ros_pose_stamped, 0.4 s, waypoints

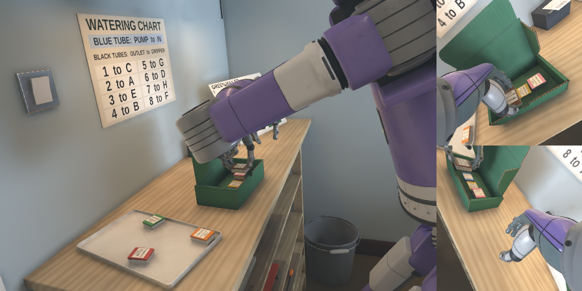R 390 -378 905, -8 -4 -100, 86 50 -9, 46, tips 15 16 125, 24 77 125, 6 77 125, -10 41 66. L 399 -99 913, -8 1 -100, -99 6 8, 41, tips 15 -18 124, 24 -74 125, 7 -74 125, -10 -42 57. Base. Camera 100 700 1241, 39 -87 -30, -92 -38 -11
right_pose: {position: {x: 0.3900, y: -0.3776, z: 0.9052}, orientation: {x: -0.498, y: -0.866, z: 0.038, w: 0.024}}
right_gripper: {position: 0.0463}
right_thumb: {thumb_x: 0.0153, thumb_y: 0.0156, thumb_z: 0.1247}
right_index: {index_x: 0.0240, index_y: 0.0770, index_z: 0.1252}
right_middle: {middle_x: 0.0064, middle_y: 0.0768, middle_z: 0.1250}
right_ring: {ring_x: -0.0101, ring_y: 0.0406, ring_z: 0.0661}
left_pose: {position: {x: 0.3991, y: -0.0988, z: 0.9132}, orientation: {x: 0.686, y: -0.727, z: -0.031, w: 0.028}}
left_gripper: {position: 0.0415}
left_thumb: {thumb_x: 0.0153, thumb_y: -0.0178, thumb_z: 0.1242}
left_index: {index_x: 0.0242, index_y: -0.0742, index_z: 0.1254}
left_middle: {middle_x: 0.0068, middle_y: -0.0744, middle_z: 0.1249}
left_ring: {ring_x: -0.0101, ring_y: -0.0424, ring_z: 0.0565}
base: {forward: 0.0000, left: 0.0000, turn_left: 0.000}

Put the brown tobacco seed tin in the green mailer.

right_pose: {position: {x: 0.3903, y: -0.3771, z: 0.9050}, orientation: {x: -0.498, y: -0.866, z: 0.037, w: 0.024}}
right_gripper: {position: 0.0461}
right_thumb: {thumb_x: 0.0152, thumb_y: 0.0159, thumb_z: 0.1247}
right_index: {index_x: 0.0232, index_y: 0.0771, index_z: 0.1252}
right_middle: {middle_x: 0.0067, middle_y: 0.0775, middle_z: 0.1255}
left_pose: {position: {x: 0.4274, y: -0.1240, z: 0.8613}, orientation: {x: 0.685, y: -0.728, z: -0.027, w: 0.028}}
left_gripper: {position: 0.0269}
left_thumb: {thumb_x: 0.0160, thumb_y: -0.0307, thumb_z: 0.1217}
left_index: {index_x: 0.0232, index_y: -0.0680, index_z: 0.1243}
left_middle: {middle_x: 0.0064, middle_y: -0.0692, middle_z: 0.1237}
left_ring: {ring_x: -0.0101, ring_y: -0.0420, ring_z: 0.0567}
base: {forward: -0.0001, left: -0.0002, turn_left: 0.000}
